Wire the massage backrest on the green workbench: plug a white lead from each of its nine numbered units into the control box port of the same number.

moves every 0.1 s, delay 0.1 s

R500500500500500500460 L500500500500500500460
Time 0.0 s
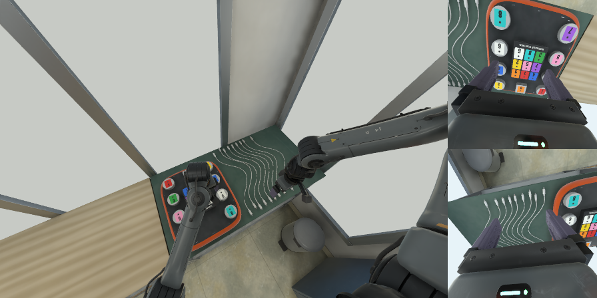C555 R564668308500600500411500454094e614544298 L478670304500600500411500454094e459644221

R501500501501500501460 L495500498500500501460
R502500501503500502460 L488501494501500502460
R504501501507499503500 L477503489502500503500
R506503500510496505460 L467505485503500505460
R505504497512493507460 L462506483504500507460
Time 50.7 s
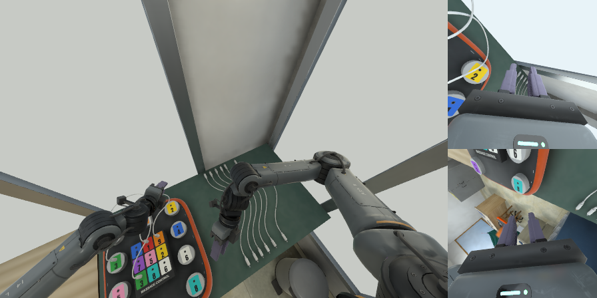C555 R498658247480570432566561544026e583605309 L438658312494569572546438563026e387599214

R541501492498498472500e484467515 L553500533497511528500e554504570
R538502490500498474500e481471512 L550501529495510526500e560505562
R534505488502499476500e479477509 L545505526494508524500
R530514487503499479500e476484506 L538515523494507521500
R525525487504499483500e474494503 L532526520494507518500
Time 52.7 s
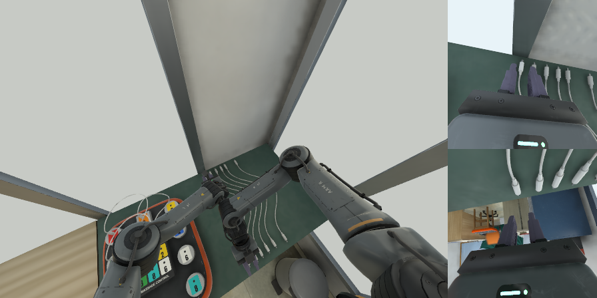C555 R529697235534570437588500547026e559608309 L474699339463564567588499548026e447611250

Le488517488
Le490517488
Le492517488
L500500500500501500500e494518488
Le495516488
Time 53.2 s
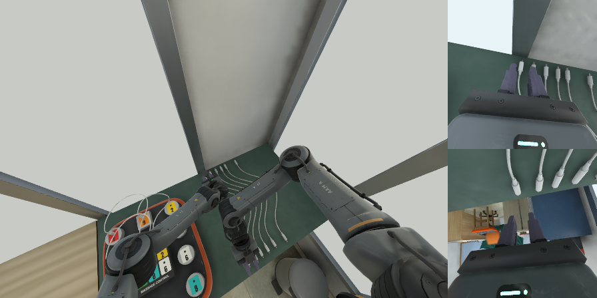C555 R529697235533570437588500547026e559608309 L474699339463564567588500548026e442618245

Re494493503
Re487485505
Re483481506 Le501502498
Re482480505
R499501501e486485503 L499502501
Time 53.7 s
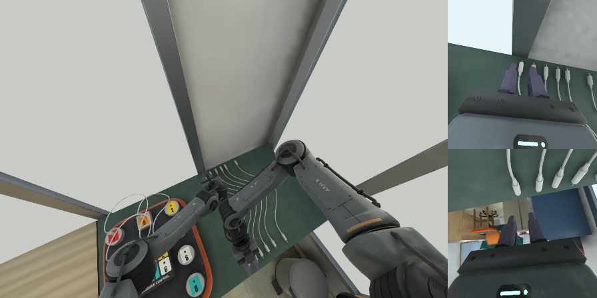C555 R529697235534570437588500547026e553601311 L474699339464564567588500548026e441623241

R498505505e494496500 L498504504
R496509509e498505498 L497507508
R495515511 L495512511500501500500
R494519512 L494515511
R494520511 L495516509499501500500
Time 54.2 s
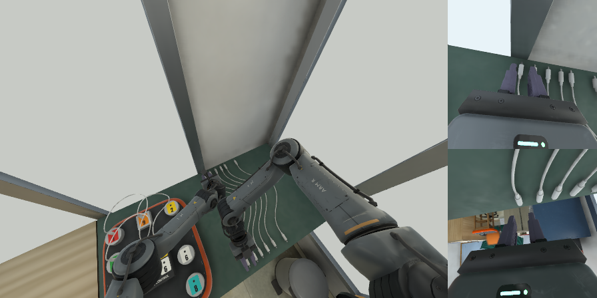C555 R527702239534570437588500547026e550601311 L472703343464564568588500547026e445623242

R496518507 L497514506
R498514503 L498510503500501500500
R500508501e502508497 L500506501
R500504500
L501501500
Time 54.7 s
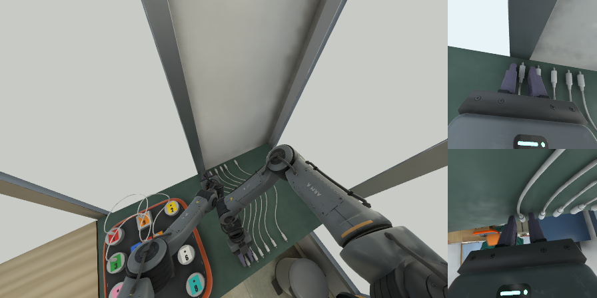C555 R525709241534570436588500547026e548606308 L471709345465565568589500546026e452624242

hold
R500501500500500500474 L499500499500500500474
hold
L500500500
hold
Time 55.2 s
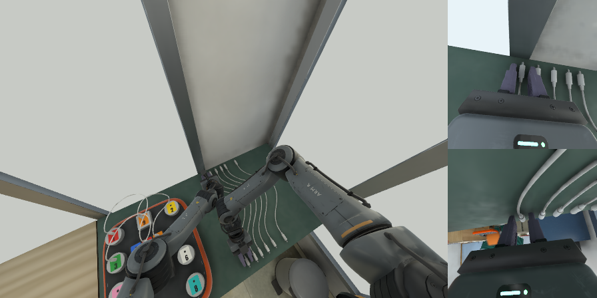C555 R525709241534569436588500547026e548606308 L471709345465565568589500546026e452624242

hold
hold
hold
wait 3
R501494499 L500493500
R501485499 L500484500
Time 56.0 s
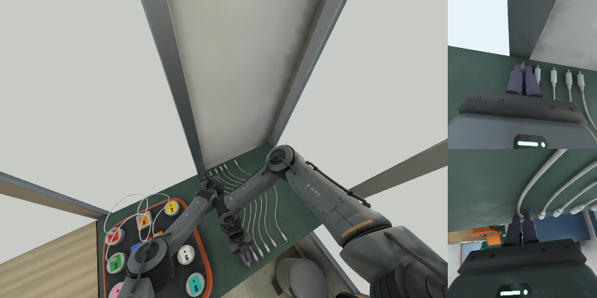C555 R525709241534569436588500547010e549606308 L471709345465565568589500546010e451624242

R500476501 L499475501
R499471501 L499471501
R500474500 L500474500
R500480500 L500481500
R500489500 L500490500
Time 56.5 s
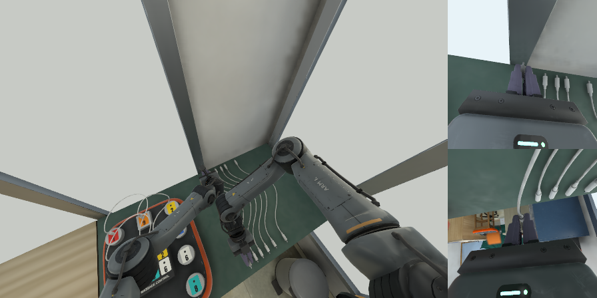C555 R525696241533570437588500547010e553598312 L471696345465565568589500546009e441620243

hold
hold
hold
hold
hold
B495500500
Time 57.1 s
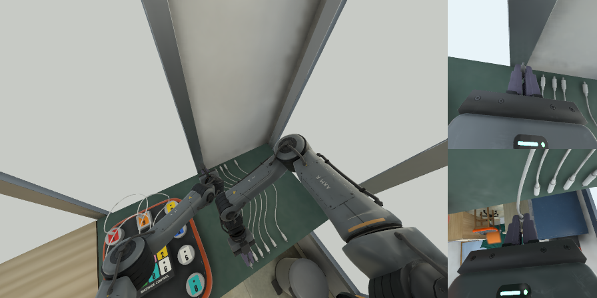C555 R525695241534569436588500547010e553598312 L471694345465565568589500546009e440620243

B483500500
B470499500
L503502495 B464499500
R502500497 B468499500
B483499500
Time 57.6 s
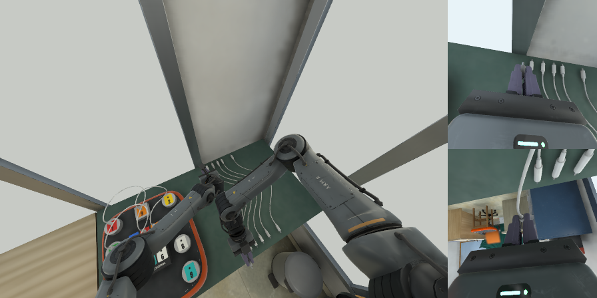C555 R526695241534569436588500547010e552598312 L471695344465565568589500546009e440620243

hold
hold
hold
hold
hold
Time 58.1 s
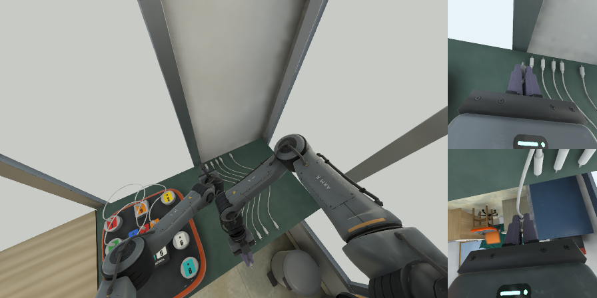C555 R525695241534569436588500547010e553598312 L471694345465565568589500546009e440620243

hold
hold
hold
R500495500 L499495499
R500489501 L498489499
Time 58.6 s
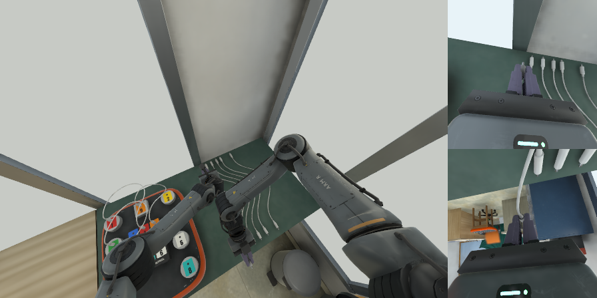C555 R525694241534569436588500547010e553598312 L471694345465565568589500546009e440620243

R498480503499500502500 L493480498501499498500
R497471506498500504500 L488472495502499496500
R496465508497500505500 L481466491502499494500
R494462511497500506500 L476462488502498493500
R492461514496501509500 L471461485503497491500
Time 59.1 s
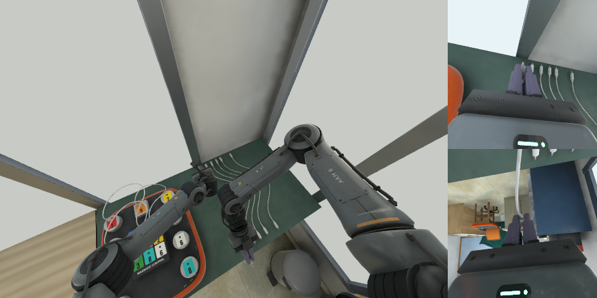C555 R523678245528570434588508546010e561587316 L463677341469565569588491547009e423618237

R491461516496501511500 L467462481504497488500
R489463518496501513500e529474503 L462465476504496486500
R486468520496500515500e527477501 L457469472504496484500
R483477523497500517500e526486499 L453478469504495482500
R480486524498501519500e524492497 L450487465503494480500e472512442
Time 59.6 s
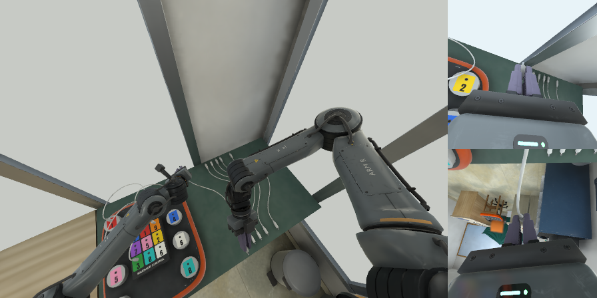C555 R518661254511570430584531544010e574577317 L445660329481566572579467551009e406621220

R477494524500501520500 L450495461502494478500e475508440
R475499524501501521500 L451499458501494477500e474498441
R471500523503501522500 L453501456500494477500
R469500522506501522500 L458501456498493478500
R468500521508502521500 L462501455497493478500
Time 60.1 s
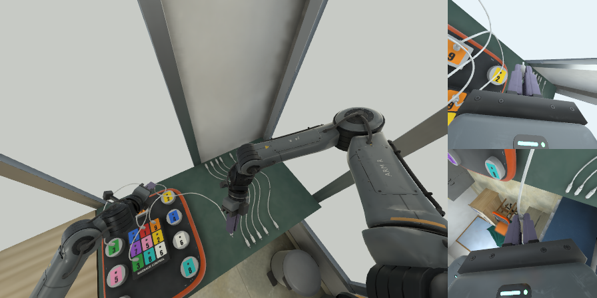C555 R502658268479571432564562546010e586576315 L416658304502569572549436559009e389620183

R466500519509502520500 L465500454496493477500
R464500517511501520500 L466500453495493478500
R463500515512501519500 L469500454493493479500
R464500512514501517500e494504501 L471500454492493479500
R463500510515501516500e490503502 L473501453492493479500
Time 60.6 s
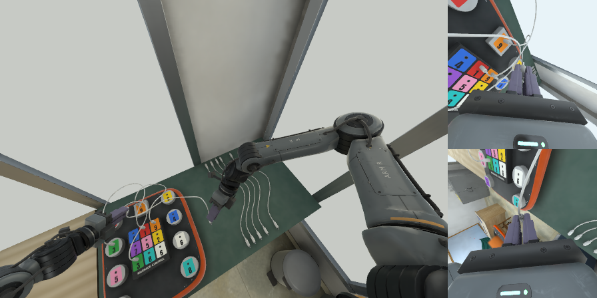C555 R482658277452571448540570559010e586579315 L398658278521572566512431571009e382605158

R460500507517501514500 L476501453491492480500
R459500505518501513500 L480500453489492481500
R456499502519501511500 L484499454488493482500
R453500499520501509500 L487500454487492483500
R451500494521501508500 L491500457487492484500
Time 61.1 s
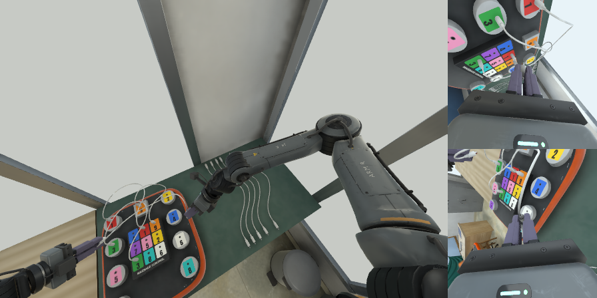C555 R462658280437572471527556578010e576581316 L388658255537573557480446582010e380588146

R450500491521501506500e448502499 L496500460487492485500
R453500488520501504500e443499495 L499501465486492486500
R456500485519500502500e442497491 L500500471487493488500
R461501483517500501500e443499485 L503501476488494490500
R464502481515501500500e446498483 L504502481488494491500
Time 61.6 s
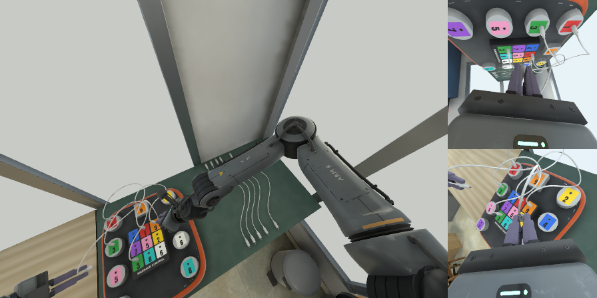C555 R434658273430572500524523594010e542582313 L387658235549575544456478587010e380567142

R469506481513501499500e450500480 L505506487490495493500
R473510482511500498500e457505479 L505511492491496495500
R478514483509500498500e464510478 L506516496493496496500
R482517485507500499500e471510480 L507519499494497497500
R487518488505500499500 L506521502496498498500
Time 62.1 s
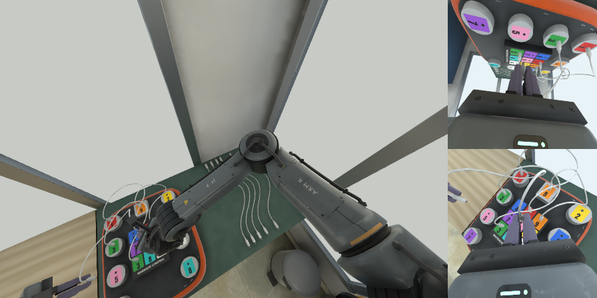C555 R420663264432572514524505597010e523584304 L390664230553576537448496585010e380574142

R492519491503500499500 L506521505497499498500
R495517494 L505520504
R497516497501500500500 L503517503
R498512498 L501513502
R499507499 L500508501
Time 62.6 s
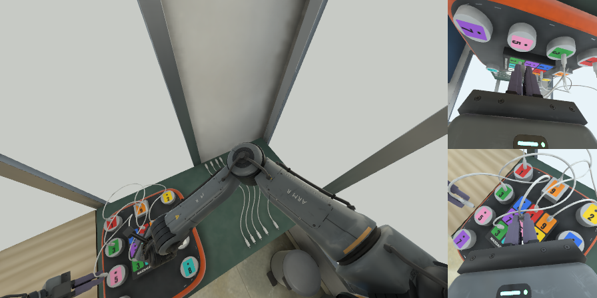C555 R417673260433572517524500597010e515589297 L392674232555576534446500584010e381591145

hold
L500501500
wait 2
R500500500
hold
R500502500 L500501500
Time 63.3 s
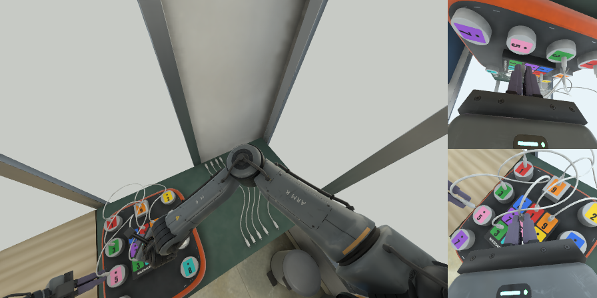C555 R416674260433572517524500597010e515590297 L392676232554577534446500584010e382593145

R500504500500501500500 L500503501
R500507500 L500507501
R500510500 L500510500
R501512501 L500512500500499500500
R501513500 L500513500
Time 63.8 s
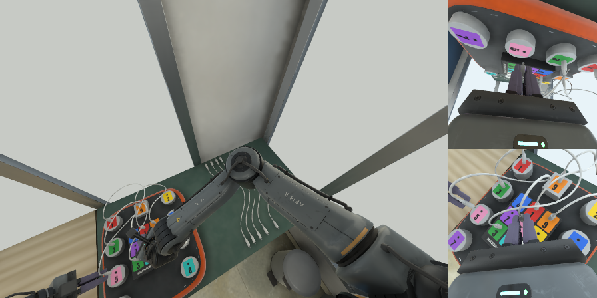C555 R417678260433572518525500597010e514593296 L392680233554576535446500584010e382596146

R500513500 L500513500
R500511499 L500511500
R501509500 L500509500
R501508500 L500508499
R501507500 L500506499
